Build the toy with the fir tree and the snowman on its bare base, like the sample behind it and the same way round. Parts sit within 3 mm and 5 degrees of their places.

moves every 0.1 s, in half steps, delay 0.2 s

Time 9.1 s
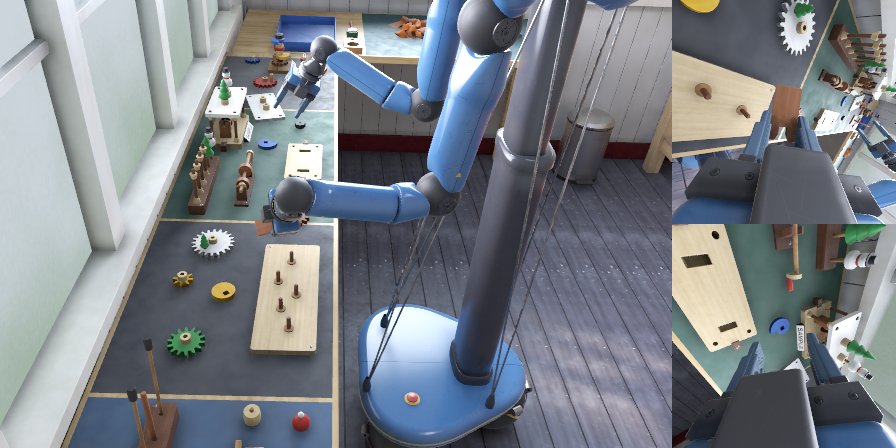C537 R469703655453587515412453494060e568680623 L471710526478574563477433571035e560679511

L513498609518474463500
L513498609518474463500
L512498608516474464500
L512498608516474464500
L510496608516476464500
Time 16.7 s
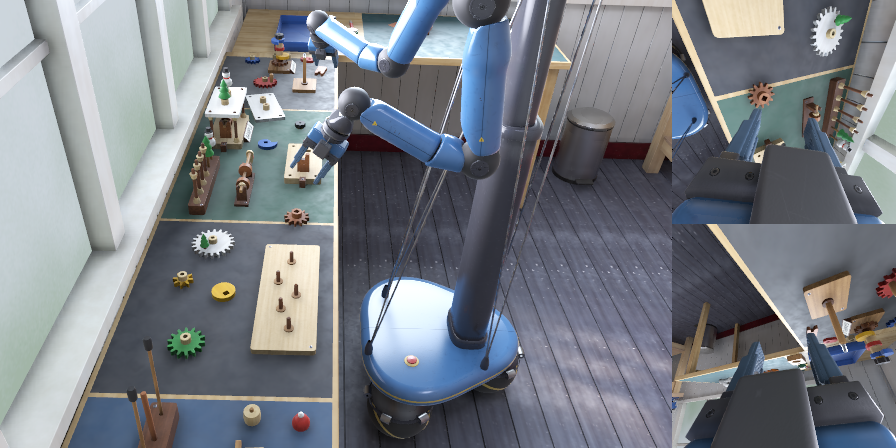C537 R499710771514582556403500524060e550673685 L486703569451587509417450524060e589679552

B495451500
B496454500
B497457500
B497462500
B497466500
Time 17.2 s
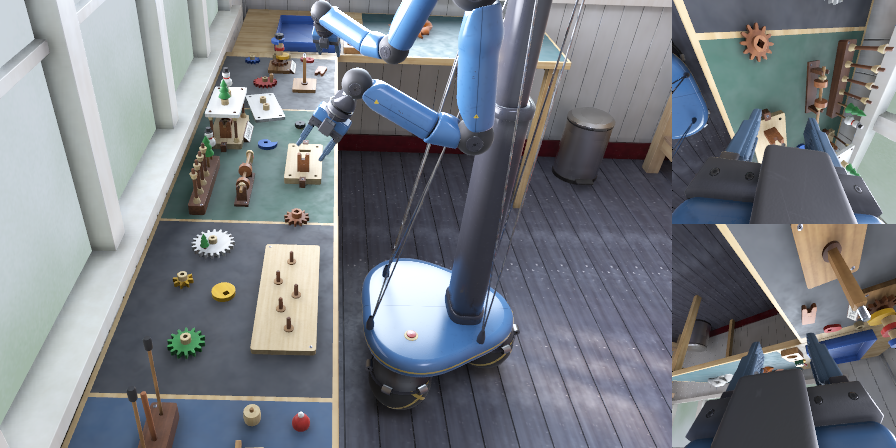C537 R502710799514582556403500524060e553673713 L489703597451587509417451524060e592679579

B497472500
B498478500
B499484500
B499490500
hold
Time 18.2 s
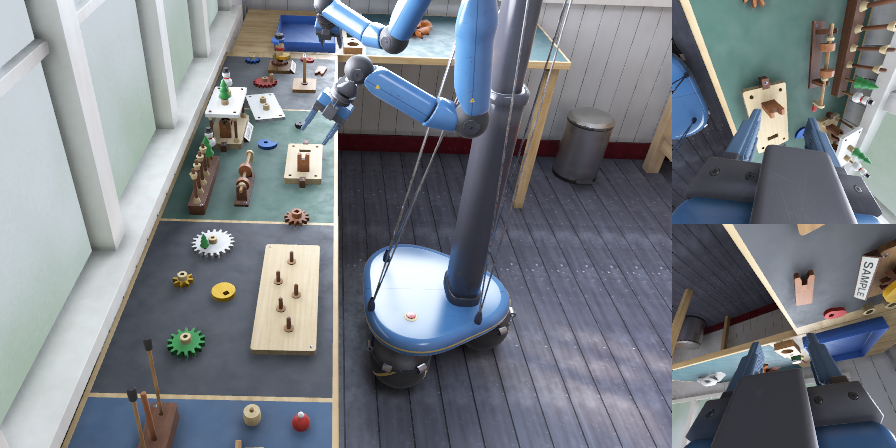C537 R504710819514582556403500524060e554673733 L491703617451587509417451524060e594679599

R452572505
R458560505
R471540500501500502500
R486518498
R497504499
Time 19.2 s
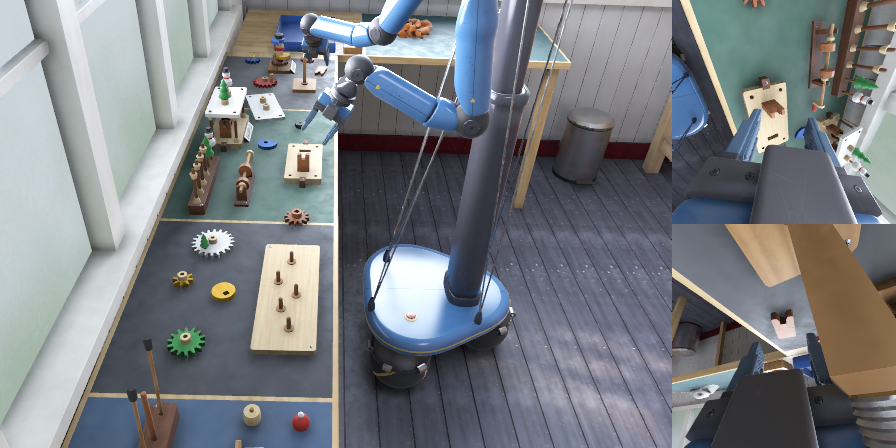C537 R492728820514582556403500524060e545668738 L491703617451587509417450524060e594679599

R505528520
R506542531
R507546534498500501500
R507540528
R505530520
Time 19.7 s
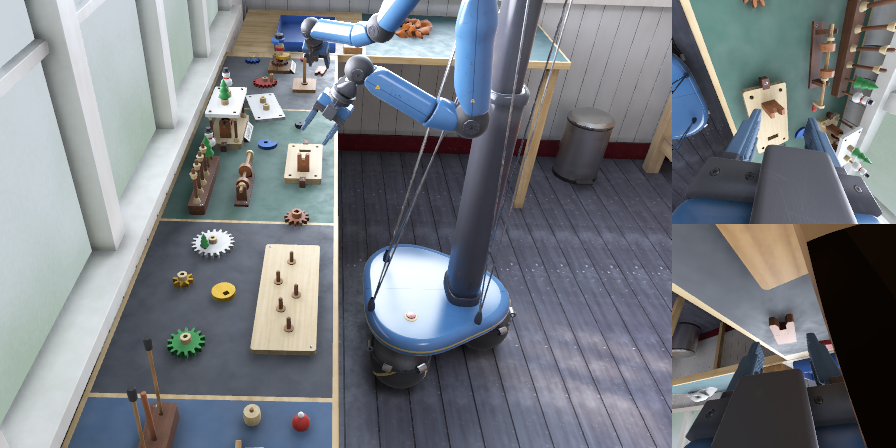C537 R492734824514582556403500524060e543666741 L491703617451587509417450524060e594679599

R503516512
hold
hold
R500500500500500500460
R500500500500500500460
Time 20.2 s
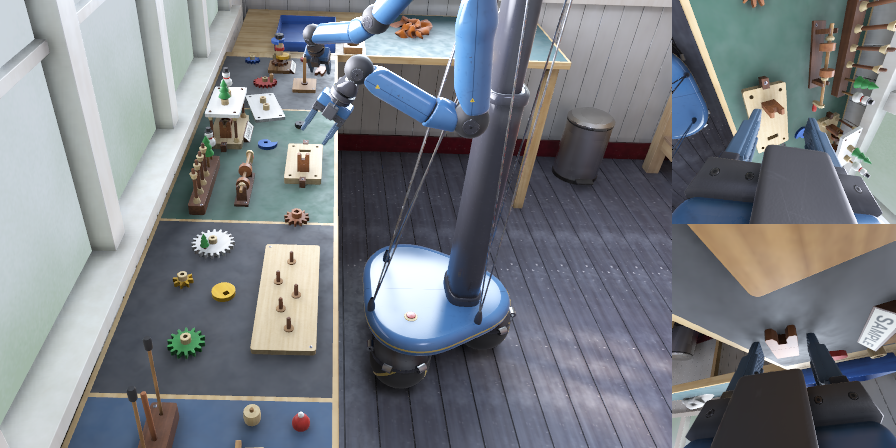C537 R493741829513582555403500524060e540661747 L491703617451587509417451524060e594679599

R498498501500500500460
hold
R500500500500500500460
R502500499500500500460
R502500499500500500490
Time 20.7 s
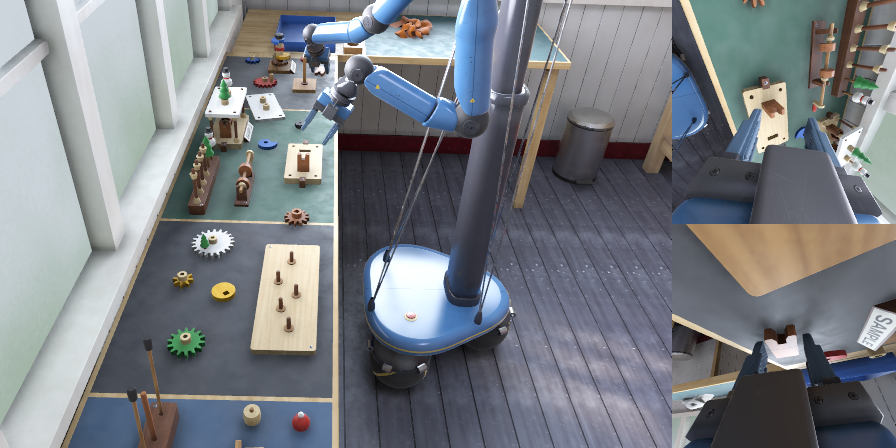C537 R493741829513582555403500524043e540661747 L491703617451587509417451524060e594679599

R500500500500500500490
R500500500500500500490
hold
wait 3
R500474500498500501500
R501448497496500502500
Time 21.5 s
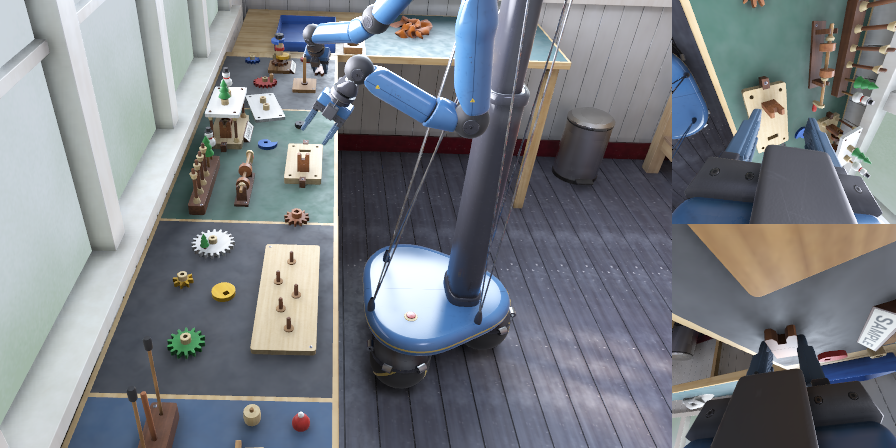C537 R493741829513582555403500524035e540661747 L491703617451587509417451524060e594679599

R513442476492500506500
R527444454488500508500
R538454435486498509500
R543468419483498510500
R541480405481496511500
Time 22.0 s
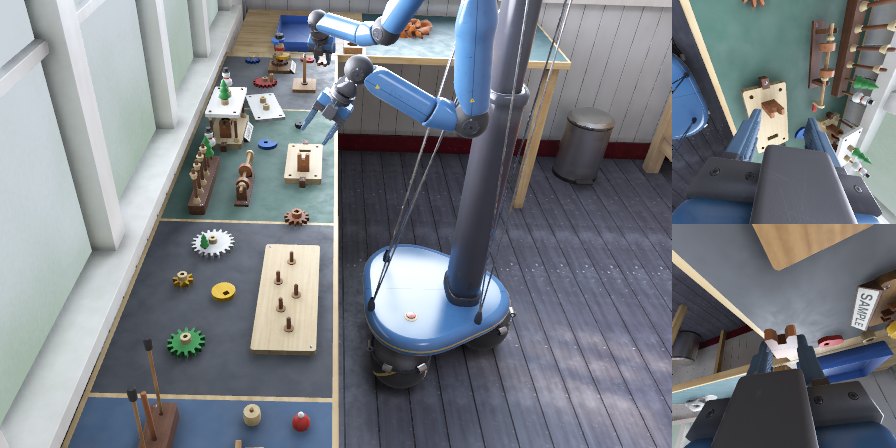C537 R497728822509586550403497523035e548668740 L491703617451587509417451524060e594679599

R528486398481496511500
R513494394479494512500
R501500391477494511500
R494502390475492512500
R491502389475492512500
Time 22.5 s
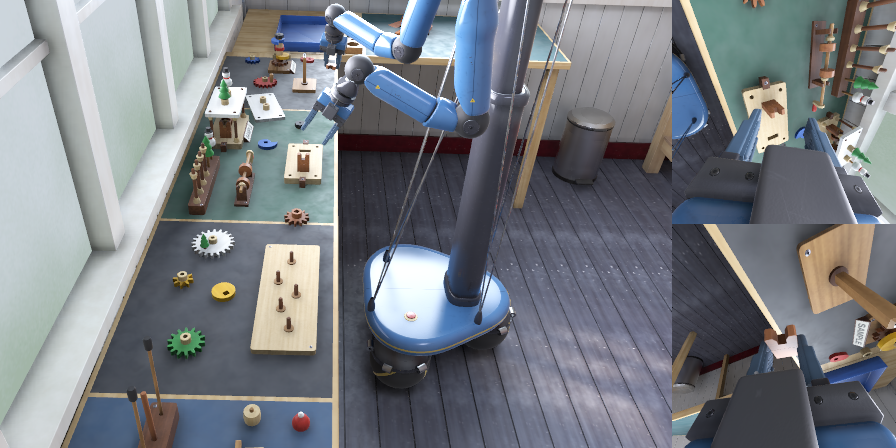C537 R504723795496594534403489520035e565677724 L491703617451587509417451524060e594679599

R491504389474490510500
R490504387473490509500
R490502387473490509500
R492502386470488508500
R494502385469488506500
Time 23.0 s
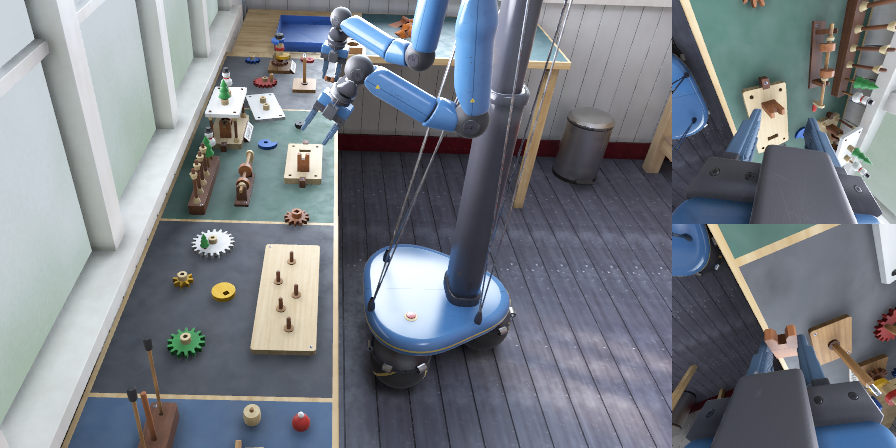C537 R502724764485598510402484515035e574679714 L491703617451587509417451524060e594679599

R493500388469488504500
R493500388468488502500
R495500387467490500500
R494500385468490498500
R496498385467490496500
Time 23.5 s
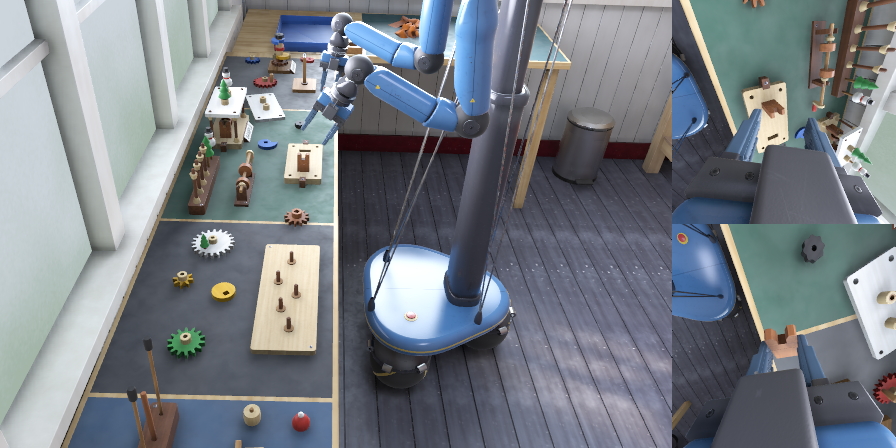C537 R500724734482596481402483508035e581680709 L491703617451587509417451524060e594679599

R496498386467490496500
R496498386467492496500
R496498386466492494500
R497498388465494492500
R496496389467496491500
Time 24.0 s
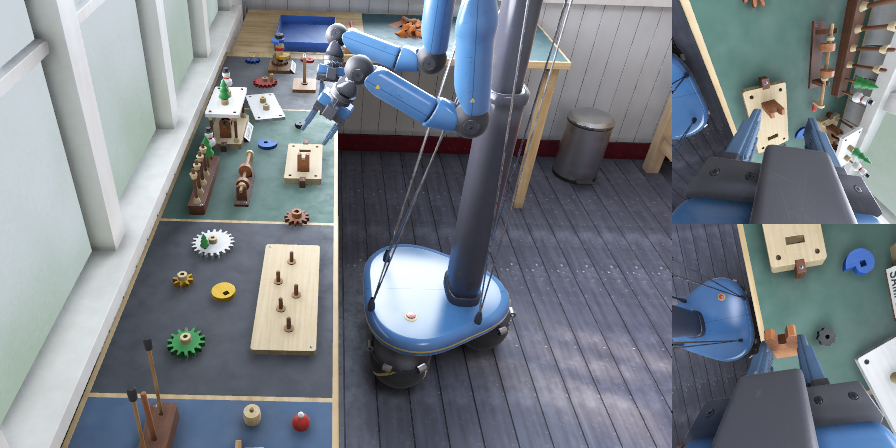C537 R499723702488587452401488503035e583680709 L491703617451587509417451524060e594679599

R494496390470496492500
R482496393471496494500
R465496399471498494500
R445496413472500493500
R427498431477500493500
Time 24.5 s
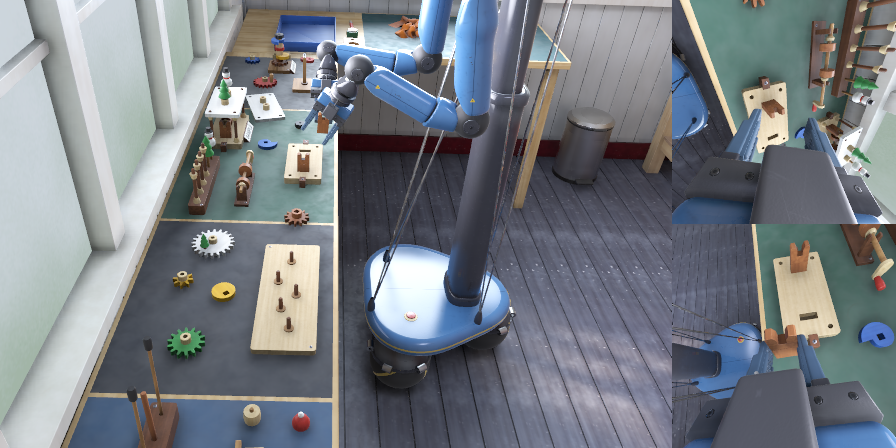C537 R496722673496570429400495501035e579680710 L491703617451587509417450524060e594679599

R441512455484500494500
R470530479489500496500
R490528494
hold
R502500499500502500500
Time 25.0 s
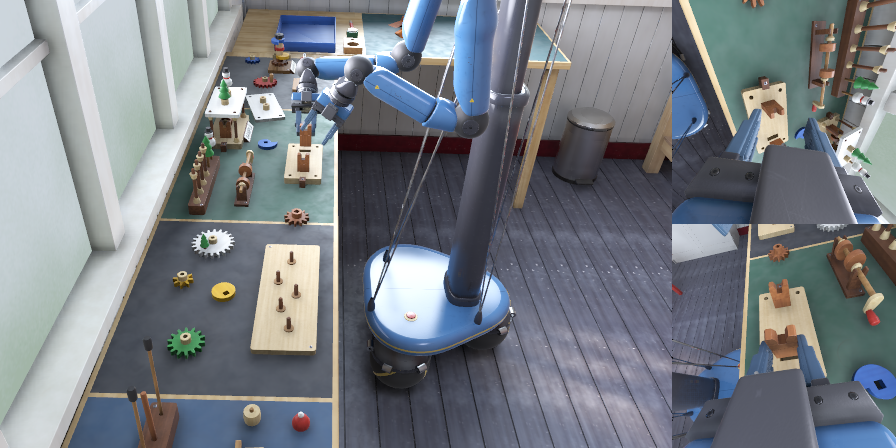C537 R483725659500557418400500500035e563678709 L490703617451587509416451524060e594679599

hold
hold
R498508501
R498514501
R500514500
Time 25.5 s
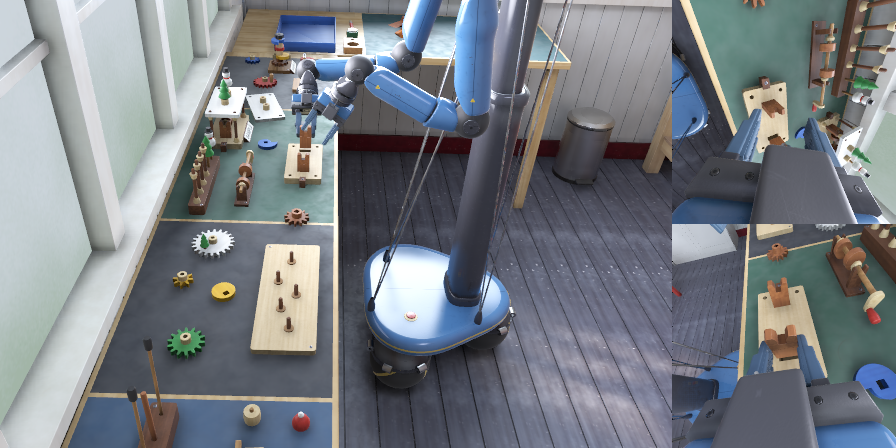C537 R483726659499557418400500501035e563678709 L491703617451587509417451524060e594679599

R500510500
R500510500
R500510500
R500516500
R500522500
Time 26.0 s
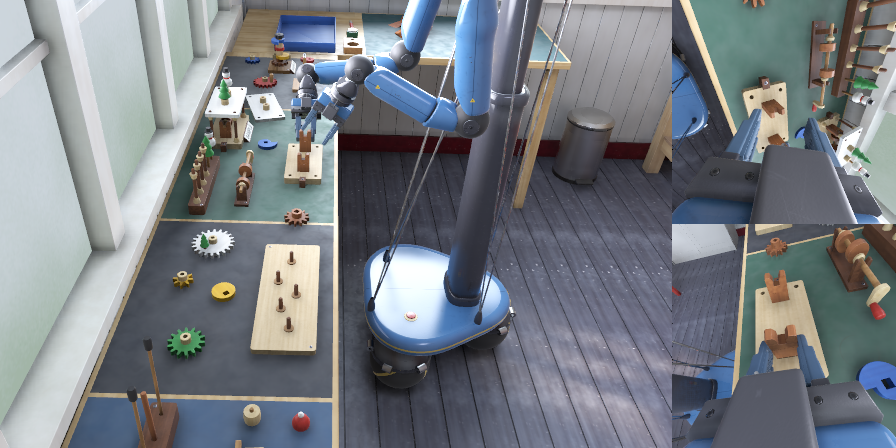C537 R483730659499557418400500501035e562678709 L491703617451587509417451524060e594679599

R500516500
R500506500
hold
hold
R500502500500500500515 L472512498504498498500
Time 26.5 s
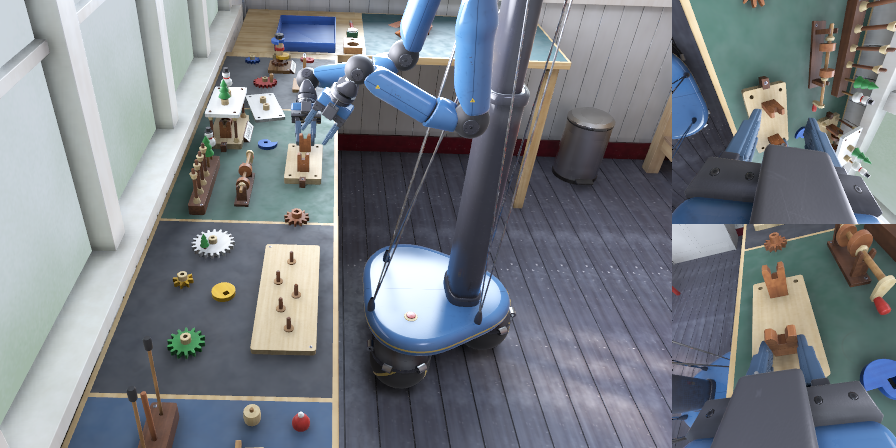C537 R483733659499557418400500501035e560678709 L491703617451587509417450524060e594679599

R502500504 L444524494507496497500
R501488520 L422532491509494496500
R498472543501502497500 L409538490513490494500
R494458571508510494500 L404540490516488492500
R491460587516522488540 L406538490516490492500
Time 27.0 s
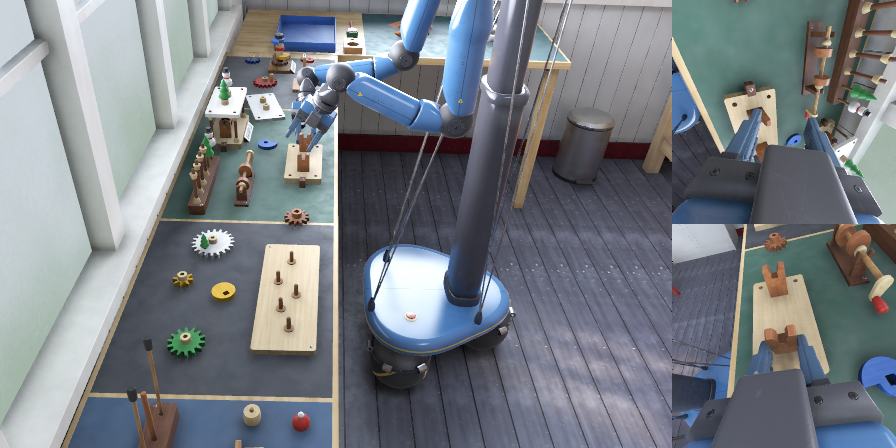C537 R483732661499557418400500501040e561678709 L477709615453588512414452518060e584680601

R475476592521530483540 L406538490514490493500
R461492594523536482530 L408538489513490494500
R452500594523540482500 L424532490511492495500
R450504595523546482500 L446524493507496497500
R449502598524550484500 L471512496
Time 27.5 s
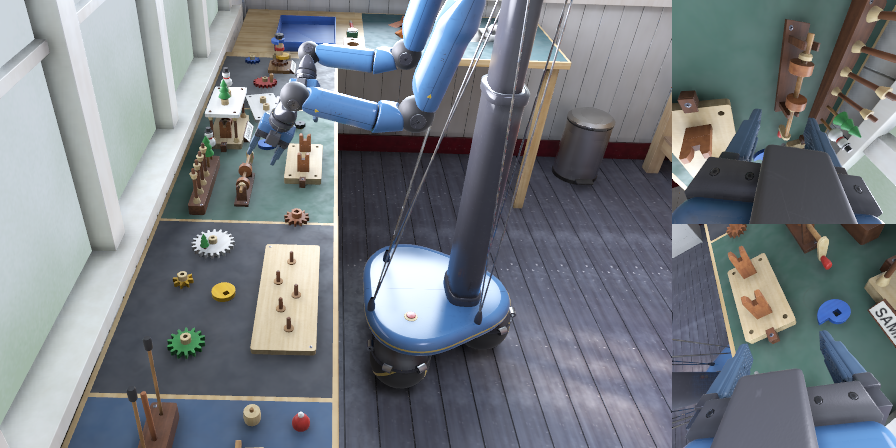C537 R477725686488570430404511528094e563678713 L451720613458588520410457503060e557677602

R452500599524552486500
R455500599523552489500
R454500598521552492500
R451500597518552496500
R451500597516550497500
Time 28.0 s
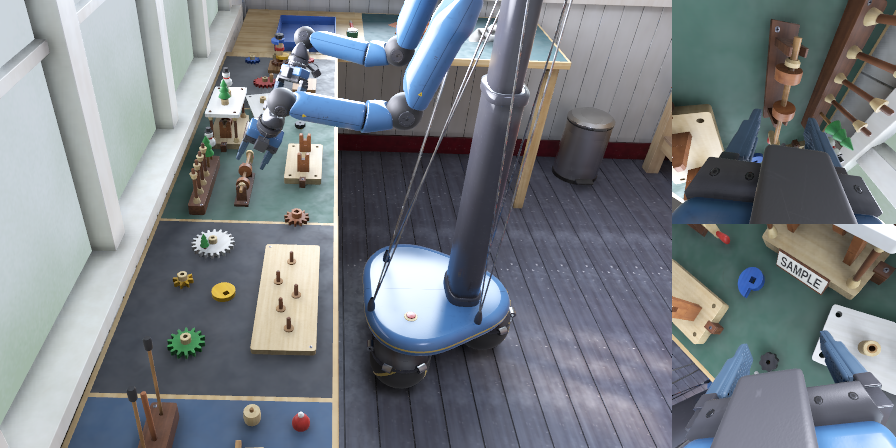C537 R463726713471585457430512571094e558677716 L446722612459588522409458501060e550675601

R453498596514546498500
R456496592512540501500
R467498574510530502500
R478498551505520502500
R488498526
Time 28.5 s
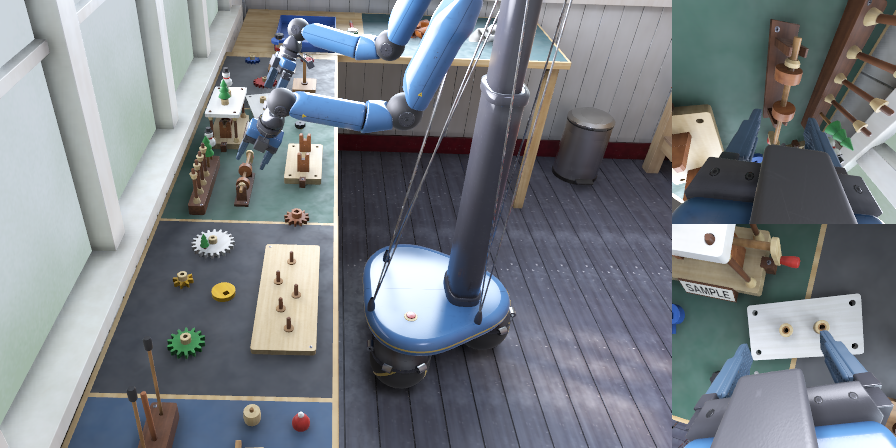C537 R450725739459590483466502594094e550674721 L446722612459589522409458501060e550675601

R496500506503502501500
hold
hold
L491518509499498498500
L481536516
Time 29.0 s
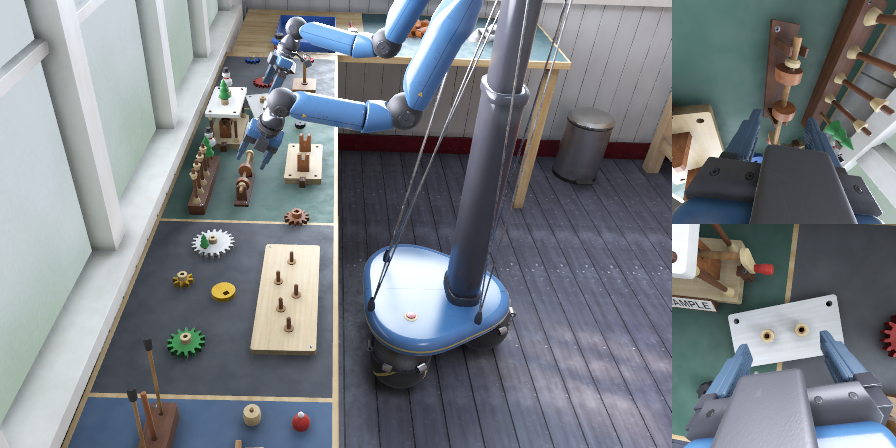C537 R448725743458590488472500596094e548673722 L446722612459588522409458501060e550675601

L478542515
L481542511498500501500
L485534510
L490522507
L496510502
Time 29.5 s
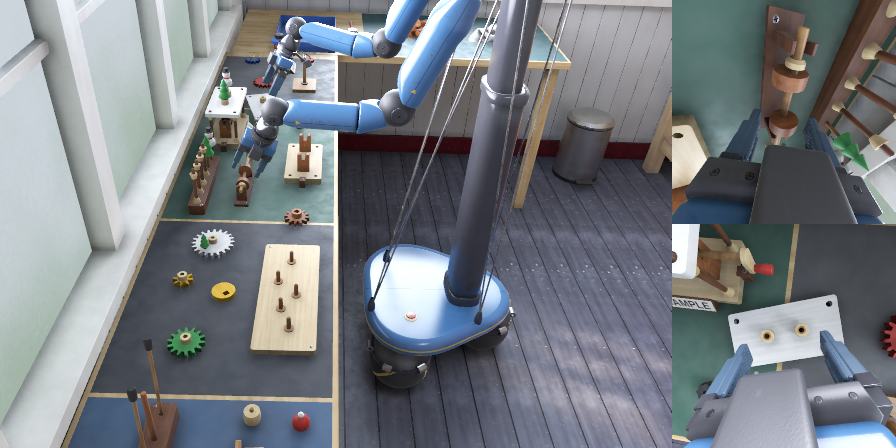C537 R448725743458590488472500596094e548673722 L441732615459589520409458501060e545673602

L500502500
hold
L500500500500500500460
L500500500500500500460
L500498500500500500460
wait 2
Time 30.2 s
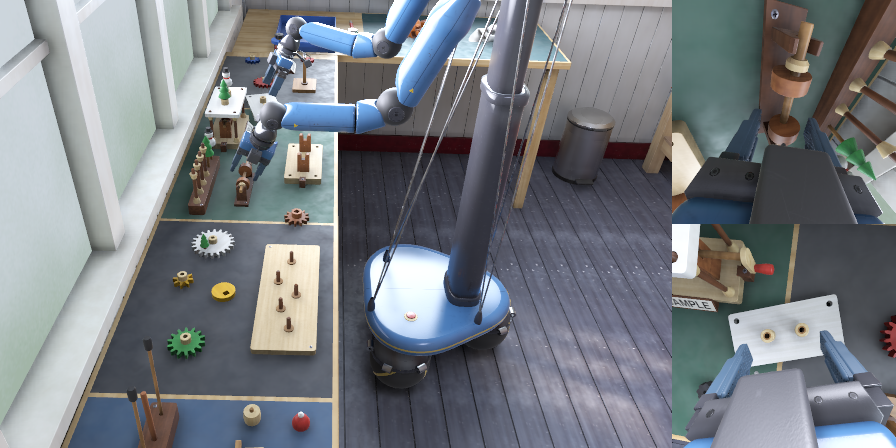C537 R448725743458590488472500596094e548673722 L440734616459589520409458501060e544672603

L500500500500500500460
L500500500500500500490
L500500500500500500490
L500500500500500500490
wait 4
L500480500
L502456499
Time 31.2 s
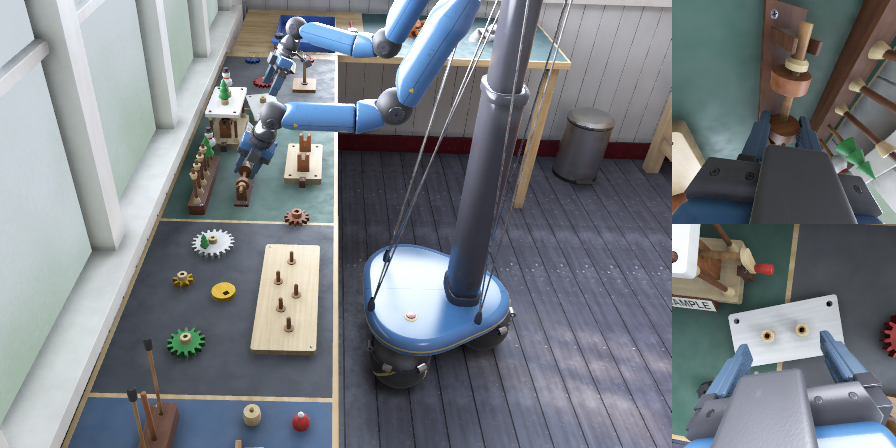C537 R448725743458590488472500596094e548673722 L440734616459589520409458501037e544672603

L506438504
L515432513
L538452533
L561478553
L571492561
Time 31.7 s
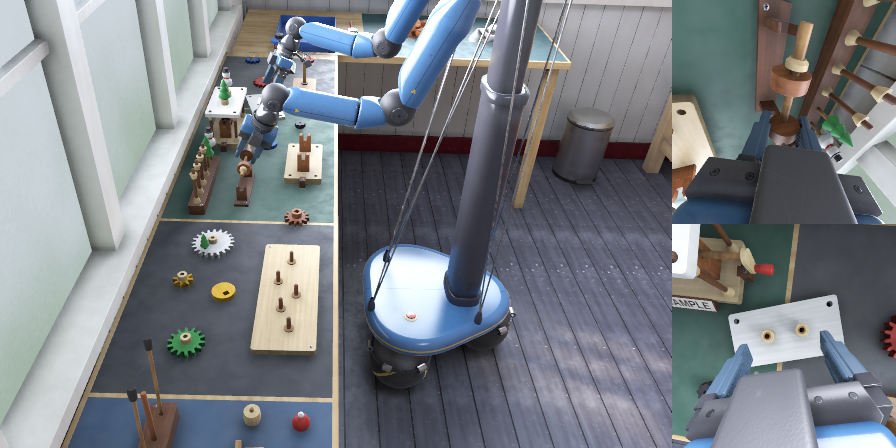C537 R448725743458590488472500596094e548673722 L443720618459589520409458501037e546673603

L572494563
L572494563502500499500
L571494561
L571496561
L571496561
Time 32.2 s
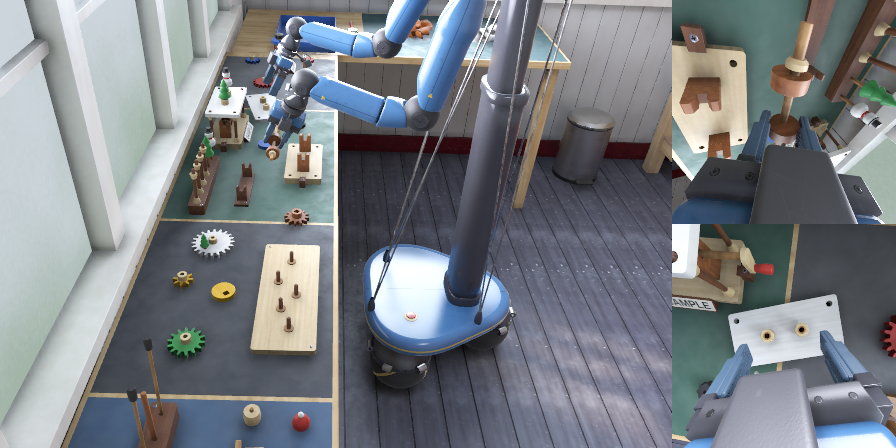C537 R448725743458590488472500596094e548673722 L462718635459589520409458500037e562678605

L571496561
L567500557
L541516536
L515530513
L503524501
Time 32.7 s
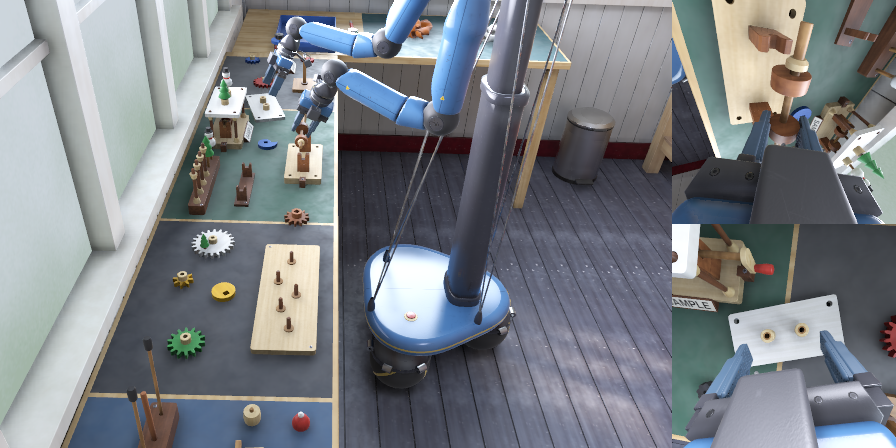C537 R448725743458590488472500596094e548673722 L481718651459589520409458501037e575680604

hold
hold
hold
hold
hold
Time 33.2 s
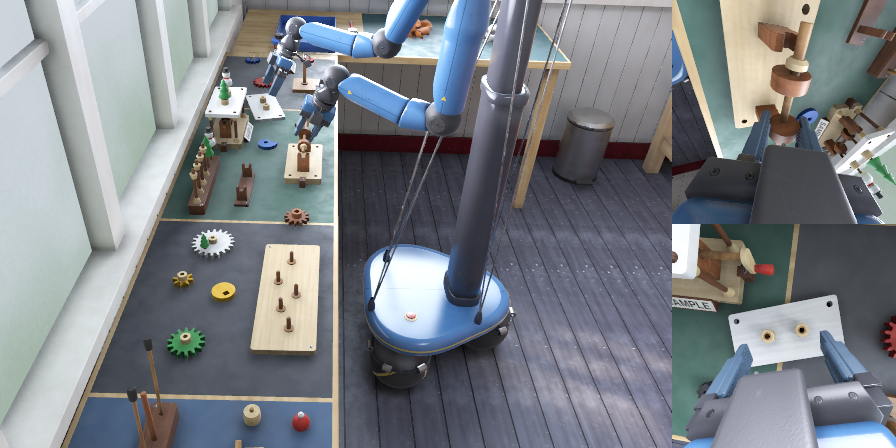C537 R448725743458590488472500596094e548673722 L482722651459589521409458500037e577680603

hold
L501498502
hold
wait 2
L499506503501500502500
L499512503
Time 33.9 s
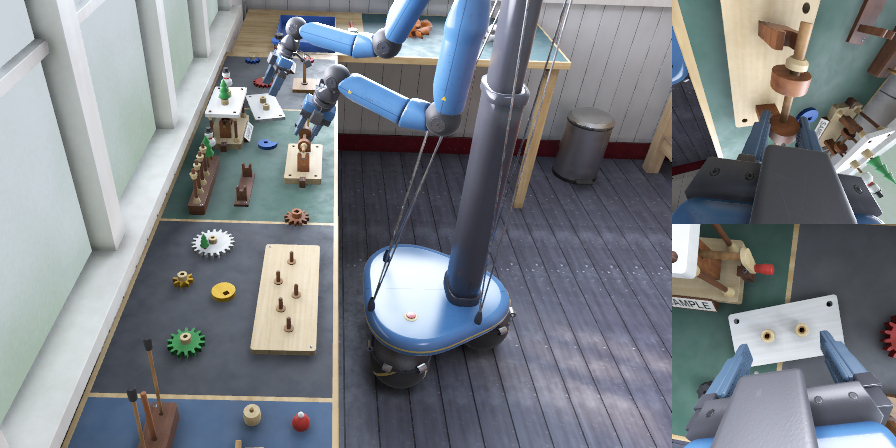C537 R448725743458590488472500596094e548673722 L482722652459589521409458500037e577680603

L500512500
L500510500
L500510500
L500512500
L500518500
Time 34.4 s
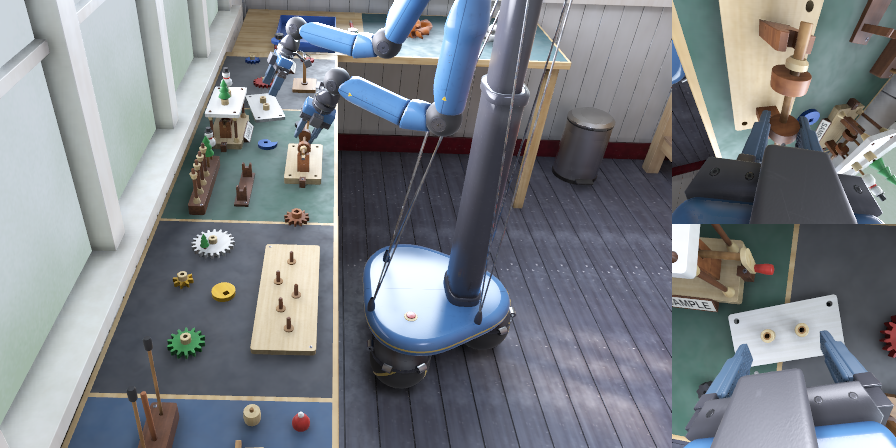C537 R448725743458590488472500596094e548673722 L482724652459589521409458500037e577680603

L502522499
L502516499
hold
hold
hold
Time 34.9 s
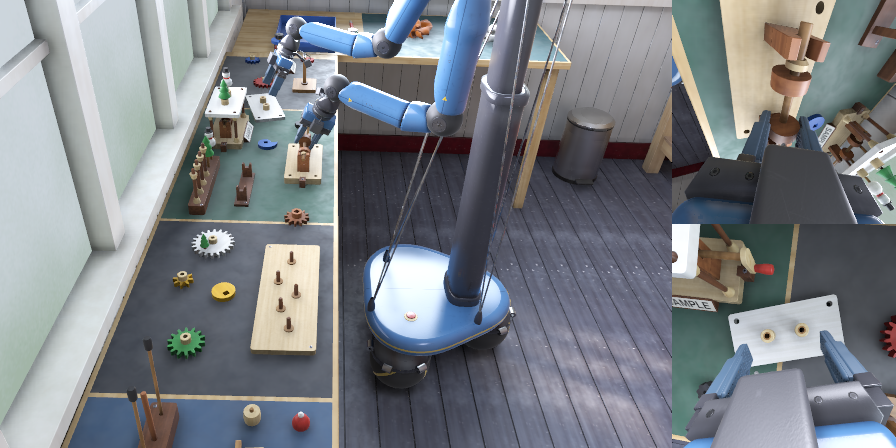C537 R448725743458590488472500596094e548673722 L482729652459589521409458500037e577680603

L500500500500500500515
hold
hold
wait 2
L500498500
L505486497
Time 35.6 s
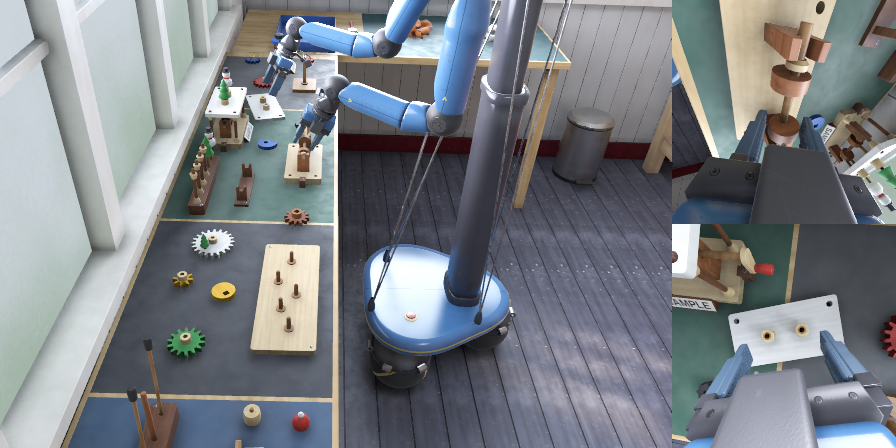C537 R448725743458590488472500596094e548673722 L482729652459589521409458500052e577680603

L516466492
L520448482496506502500
L517434470491516504500
L492444455485524505475
L458476440481530507500
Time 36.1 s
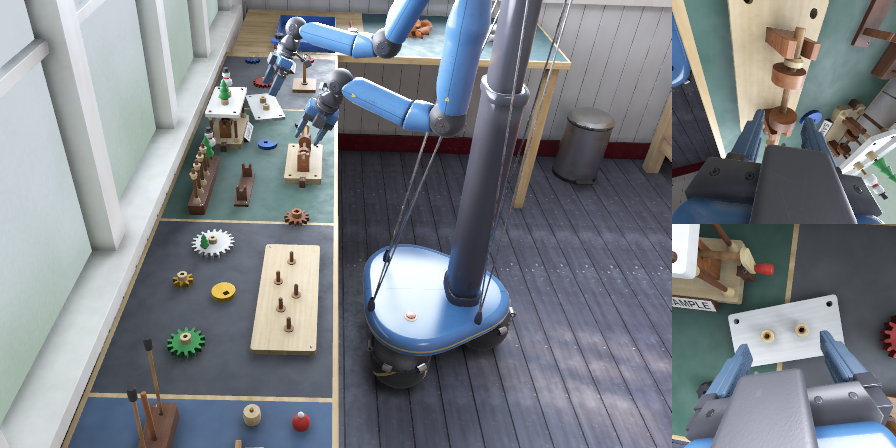C537 R448725743458590488472500596094e548673722 L485722650458589521410457503052e580680602

L434496432477534509500
R498500501 L426502429475536508500
L427502431475538508500
L430502429473540509500
L430500429471542509500
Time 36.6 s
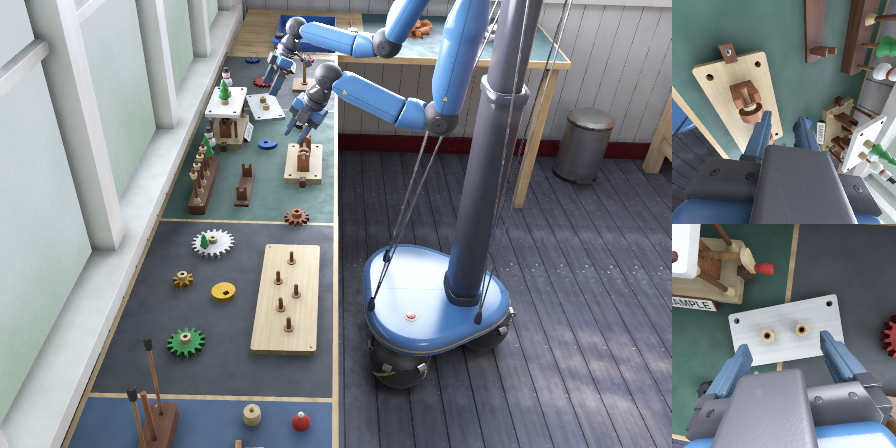C537 R448725743458590488472500596094e548673722 L473715634458589517418455536027e573680604

L431498431471542509500
L430500429470542508500
L429500430469544506500
L429500430471544505500
L430500429471542505500
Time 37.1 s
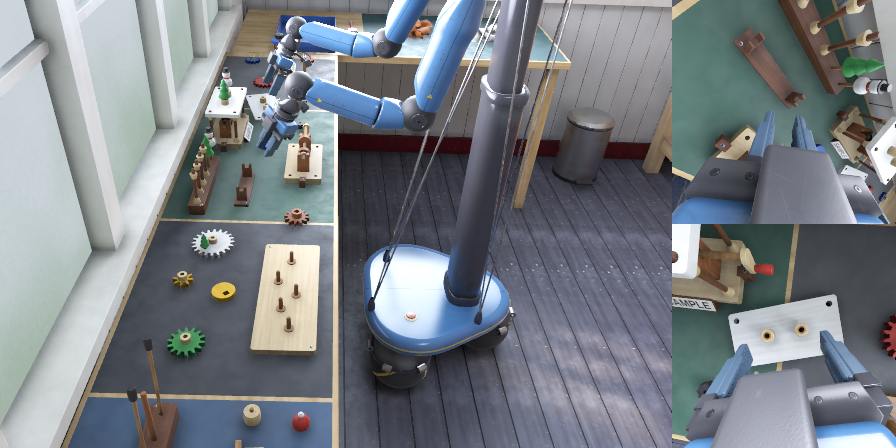C537 R448725744458590488472500596094e548673722 L453716614457589510444464575027e557677603

L430500429474538506500
L431500431476536505500
L431498431475534503500
L432498433477532502500
L440500440483526502500
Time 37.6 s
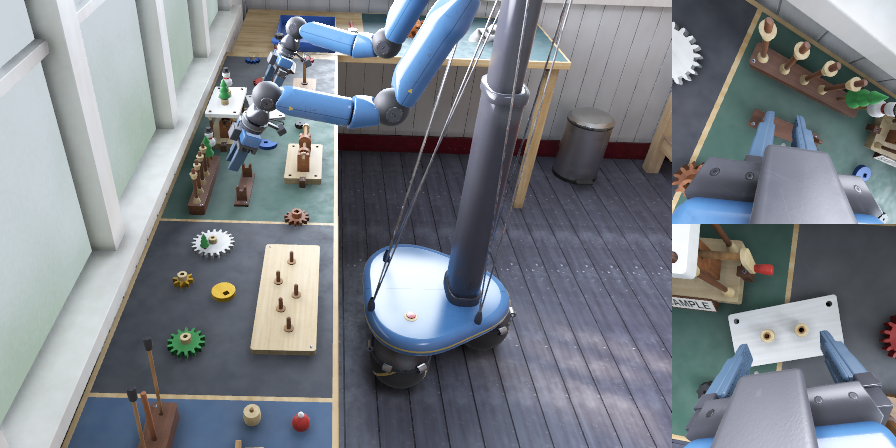C537 R448725744458590488472500596094e548673722 L434716594456589505480485597027e539670598

L454500455487516502500
L474498473492508502500
L491498491
hold
L501498502500500500500
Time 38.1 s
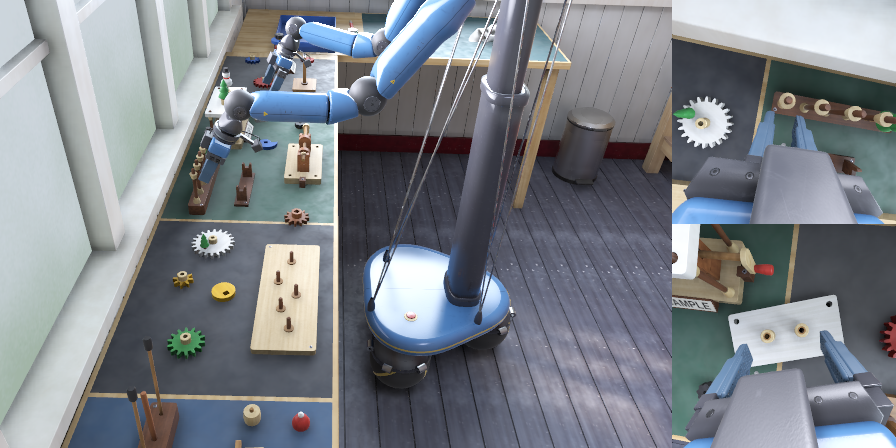C537 R448725743458590488472500596094e548673722 L419716580455589501500499600027e525661593

hold
hold
L492518502
L483534502
L479538503499502503500
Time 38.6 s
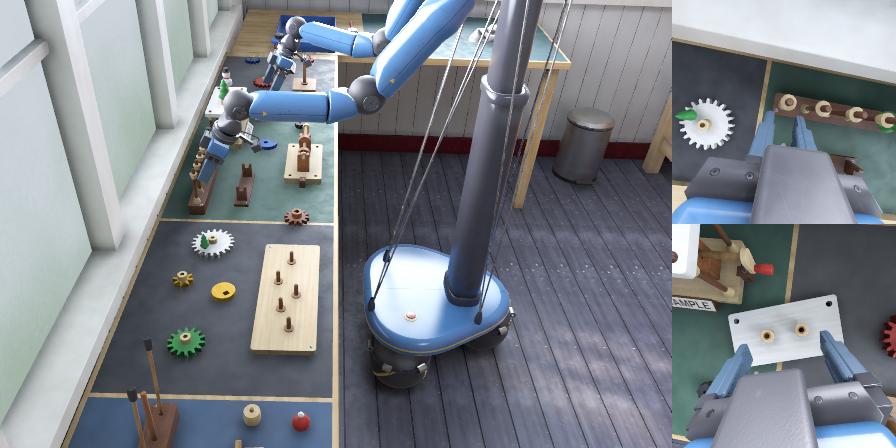C537 R448725744458590488472500596094e548673722 L419717580455589501501500600027e524661593

L481534502
L487528500500500500500
L488520499
hold
hold
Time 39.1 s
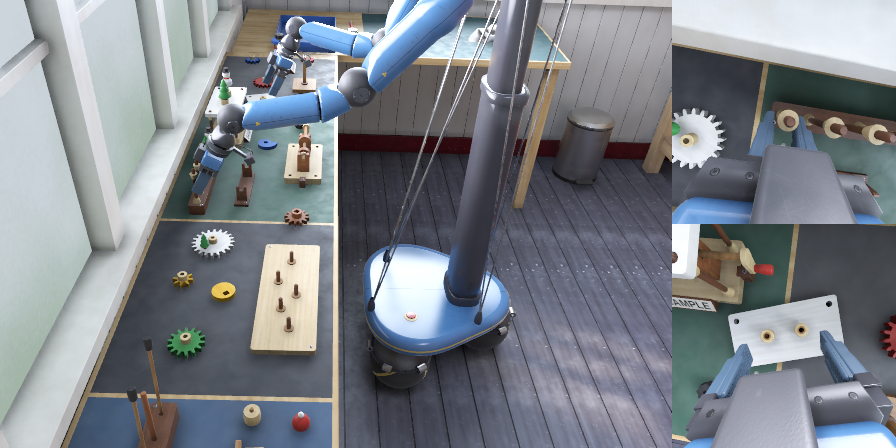C537 R448725744458590488472500596094e548673722 L414726580454589501501500600027e518655592

L501500502
L501500502500500500473
hold
hold
hold
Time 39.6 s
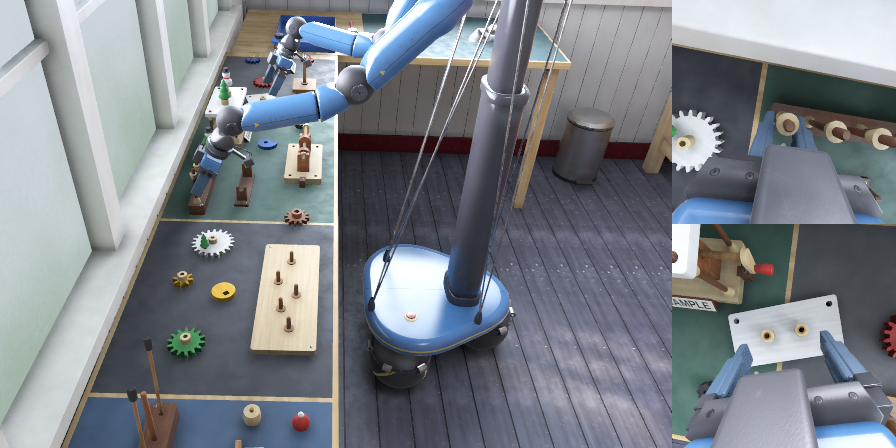C537 R448725744458590488472500596094e548673722 L413727581454589501501500600027e517654592

hold
hold
hold
hold
L500476500
L504452500
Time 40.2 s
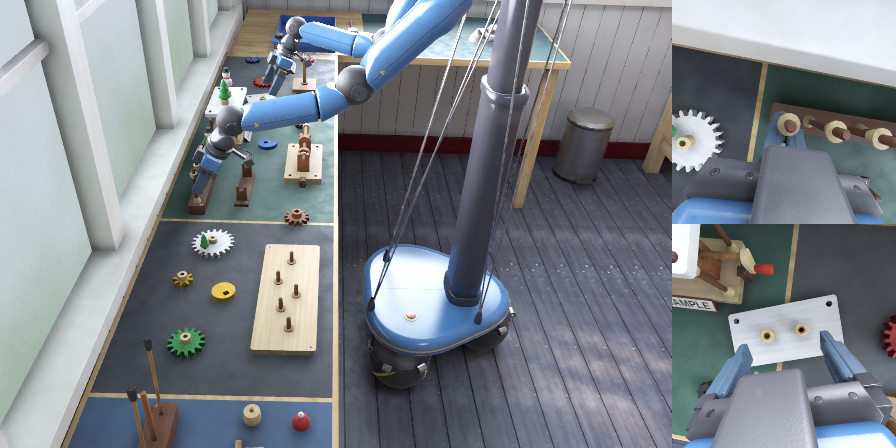C537 R448725743458590488472500596094e548673722 L414727581454589501501500600008e517654592

L529442500500496500500
L553442504500494500500
L567452528500494500500
L567466557500492500500
L561478577499490498500
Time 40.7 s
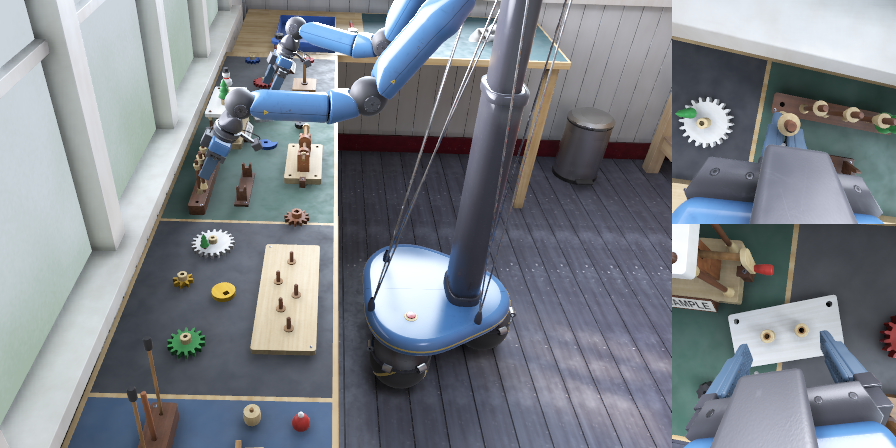C537 R448725743458590488472500596094e548673722 L421714582454589499498500600008e525662593

L555486587501492497500
L552494590502492499500
L551500588500490500500
L553500588500490500500
L553500588500490500500
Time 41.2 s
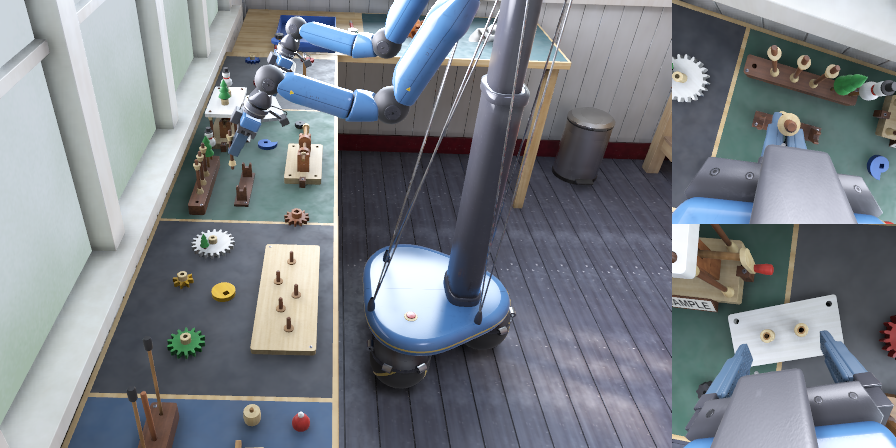C537 R448725744458590488472500596094e548673722 L437709604455589495490500599008e541671602

L553500588499490498500
L553500588502490499500
L553500588502490499500
L553502588500490500500
L551500588500490500500
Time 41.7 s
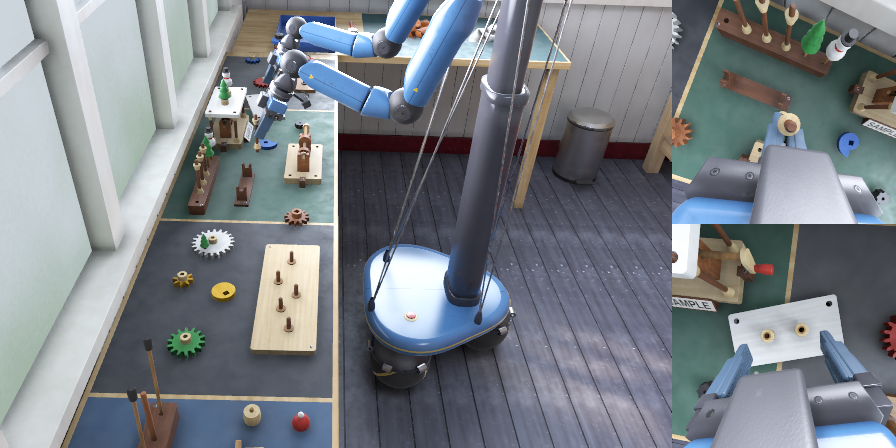C537 R448725744458590488472500596094e548673722 L452709628456589491480500598008e552675610

L553502588500490500500
L552510586500492500500
L551520584500492500500
L548532581502494499500
L543544575502494499500
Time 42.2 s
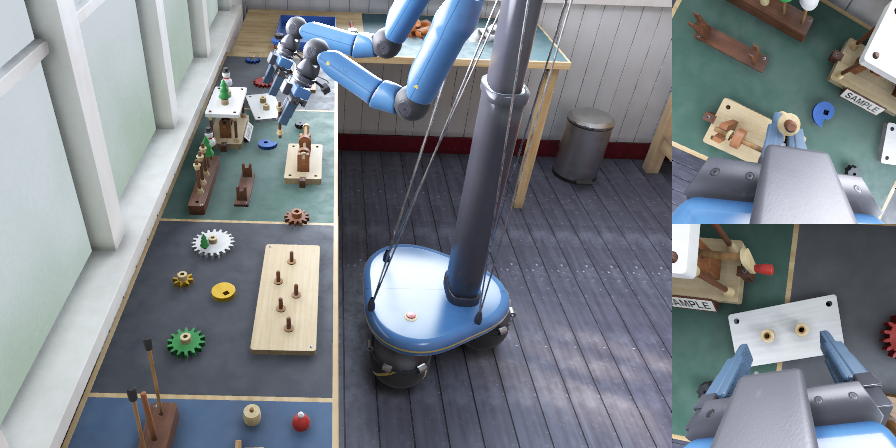C537 R448725744458590488472500596094e548673722 L467711653456589486471500596008e557676616

L527548547
L511544519
L504528503
hold
hold
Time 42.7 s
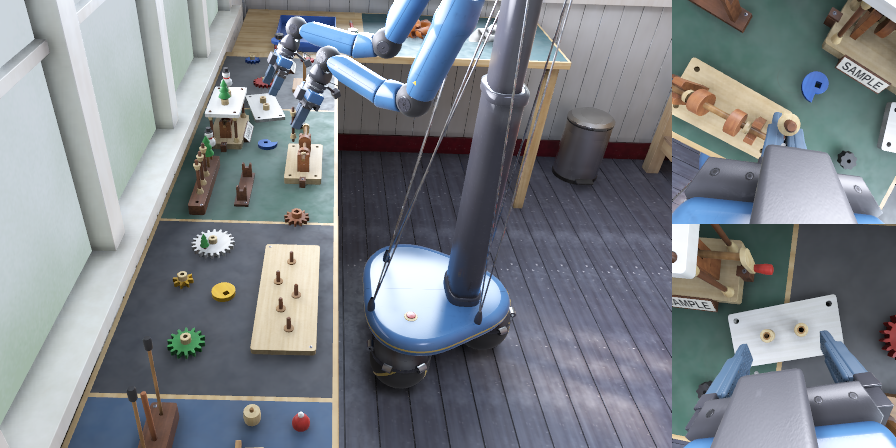C537 R448725744458590488472500596094e548673722 L475723666457589485467500594008e559675621

L500498500500498500500
L500498500
hold
hold
L500506500
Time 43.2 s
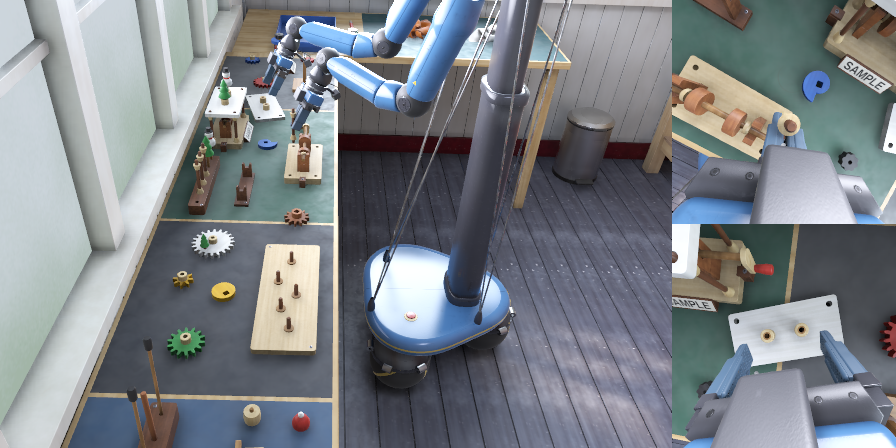C537 R448725744458590488472500596094e548673722 L475723666457589485466500594008e559675621

L502512499
L502512499
L500510500
L500510500
L500512500
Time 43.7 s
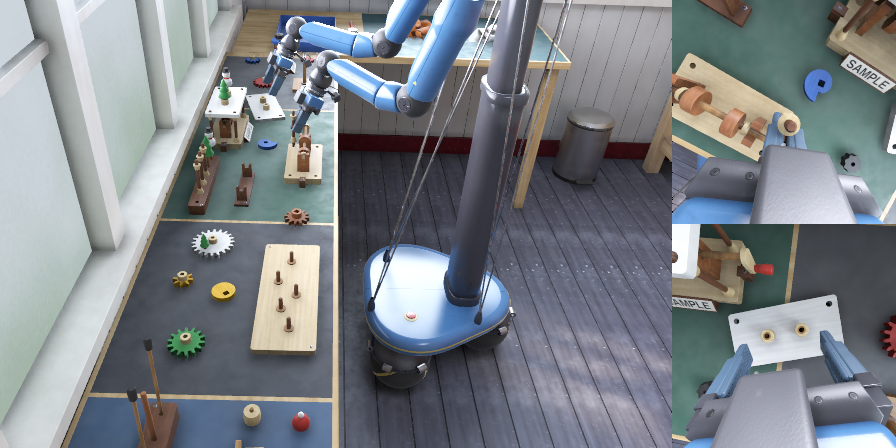C537 R448725743458590488472500596094e548673722 L475725666457589485466500594008e559675621

L500518500
L500520500
L502512499
hold
hold
